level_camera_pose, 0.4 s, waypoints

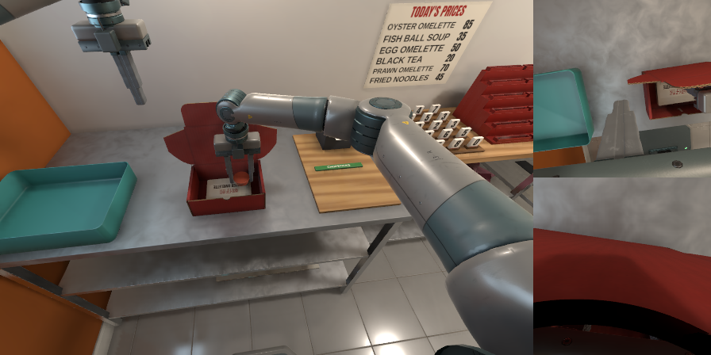R -84 547 522, 0 100 0, 99 0 12, 53. L -324 279 548, 0 100 0, 99 0 12, 0. Base. Head -7 46. Camera 1428, 0 72 69, 100 0 0
R479637381500600500599500512053 L419570387500600500599500512000 B500500500 E500500

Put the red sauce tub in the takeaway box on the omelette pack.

R479641381500600500599500512068
